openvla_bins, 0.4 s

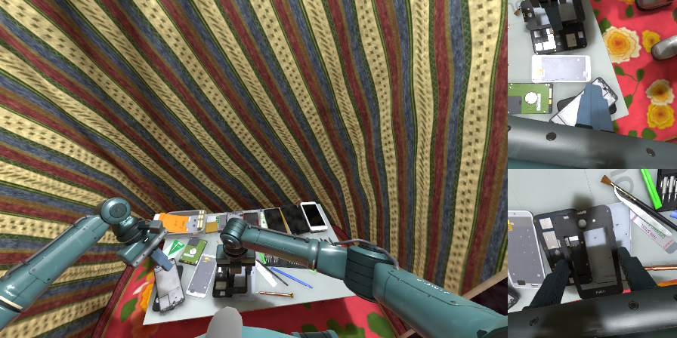R -54 327 636, -3 78 62, 100 0 5, 65. L -242 270 551, 46 81 37, -40 56 -73, 0. Base. Camera 955, 0 -79 -61

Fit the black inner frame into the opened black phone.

121 129 129 128 134 132 145 128 128 128 128 128 128 0 128 128 128
